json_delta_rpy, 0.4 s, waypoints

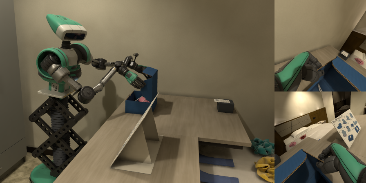R 597 25 1030, 72 34 -60, 43 -90 0, 0, tips 15 40 124, 20 52 125, 4 51 124, -13 49 121, -28 49 110. L 606 319 1027, 72 -37 -59, -47 -88 -1, 0, tips 15 -40 124, 18 -53 125, 2 -51 124, -13 -48 121, -28 -49 109. Base. Camera 873 -1716 1462, -17 95 -27, 98 19 3

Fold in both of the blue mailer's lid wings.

{"right": {"position": {"x": -34.5, "y": 15.4, "z": -25.0}, "rotation": {"roll": 5.7, "pitch": -12.0, "yaw": -9.8}, "thumb": {"thumb_x": 3.5, "thumb_y": 33.1, "thumb_z": -17.0}, "index": {"index_x": 0.0, "index_y": -20.0, "index_z": -9.8}, "middle": {"middle_x": 1.0, "middle_y": -6.3, "middle_z": -3.2}, "ring": {"ring_x": 1.1, "ring_y": -4.8, "ring_z": -2.0}, "little": {"little_x": -0.1, "little_y": -0.1, "little_z": 0.0}}, "left": {"position": {"x": -34.0, "y": -14.2, "z": -28.9}, "rotation": {"roll": -6.9, "pitch": -11.7, "yaw": 10.2}, "thumb": {"thumb_x": 4.2, "thumb_y": -33.8, "thumb_z": -18.0}, "index": {"index_x": 2.2, "index_y": 18.6, "index_z": -8.7}, "middle": {"middle_x": 3.0, "middle_y": 8.9, "middle_z": -4.2}, "ring": {"ring_x": 0.7, "ring_y": 1.5, "ring_z": -0.5}, "little": {"little_x": 0.0, "little_y": -0.8, "little_z": 0.0}}, "base": {"forward": 0.1, "left": 0.0, "turn_left": 0.0}}
